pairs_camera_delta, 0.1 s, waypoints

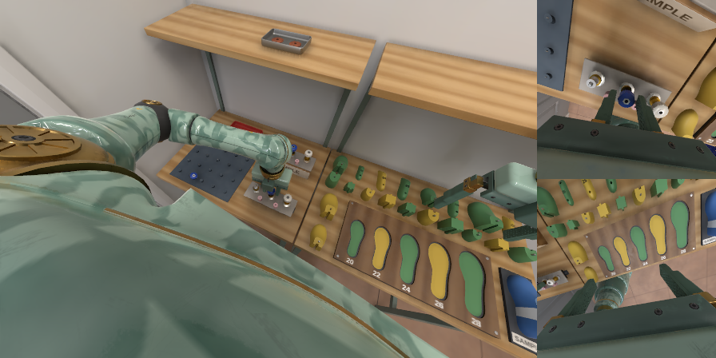R 402 75 348, 0 51 86, 84 46 -27, 110. L 10 38 613, 0 51 86, 95 27 -15, 35. Base. Head 32 59. Camera 630, 0 -51 -86

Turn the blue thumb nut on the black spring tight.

R: position x=+0 y=+0 z=+0 | L: position x=-1 y=-1 z=+0 rotation rx=+0.0 ry=-8.0 rz=-14.1 grip=-15 | head pan=-0.2 tilt=-0.2
